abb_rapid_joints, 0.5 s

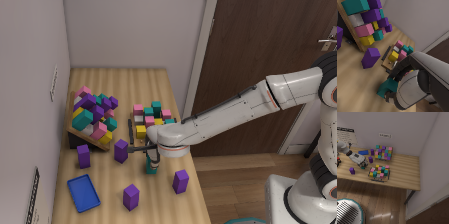R joints -10 20 112 -67 63 96, 608 -38 65, 0 -3 -100, 34 -94 3, 30, tips 21 40 176, 34 91 178, 9 91 178, -14 57 88, -30 57 79. Torso joints 457. Base. Camera 511 641 892, 8 -75 -66, -97 -20 12
MoveAbsJ [-10.4,19.8,112.1,-67.3,62.7,96.4], vmax, fine, tool0;
g_MoveTo 29.8;
Set_thumb [21.3,40.3,176.1];
Set_index [33.5,91.3,177.8];
Set_middle [8.8,91.4,177.7];
Set_ring [-14.0,57.4,88.0];
Set_little [-29.8,56.5,78.8];
Set_torso [456.9];
Set_base [0.0,0.0,0.0];

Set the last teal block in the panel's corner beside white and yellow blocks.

MoveAbsJ [-4.8,18.0,106.4,-65.4,63.9,85.1], vmax, fine, tool0;
g_MoveTo 15.1;
Set_thumb [24.4,72.8,165.3];
Set_index [31.5,76.1,172.9];
Set_middle [8.2,77.0,171.9];
Set_ring [-13.9,59.1,81.0];
Set_little [-30.3,58.4,73.4];
Set_base [0.1,-0.2,0.0];
